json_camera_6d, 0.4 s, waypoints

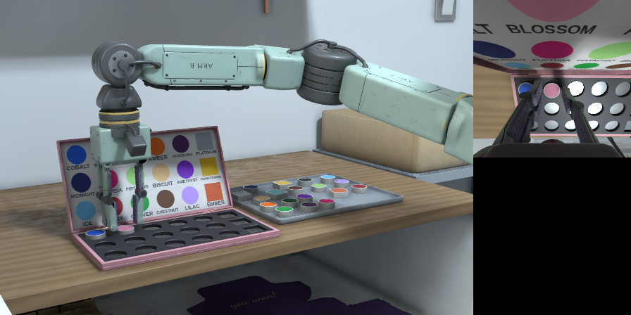R -184 94 1067, 1 98 20, 87 -11 48, 35. Base. Camera 345, -1 -98 -20
{"arm": {"position": [-0.184, 0.094, 1.067], "rotation": [-0.490, -0.169, 0.855, 0.872, -0.107, 0.479], "gripper": 0.035}, "base": [0.000, 0.000, 0.000]}

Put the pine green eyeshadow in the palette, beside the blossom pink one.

{"arm": {"position": [-0.126, 0.062, 1.094], "rotation": [-0.339, -0.186, 0.922, 0.941, -0.076, 0.330], "gripper": 0.039}, "base": [0.000, 0.000, 0.000]}
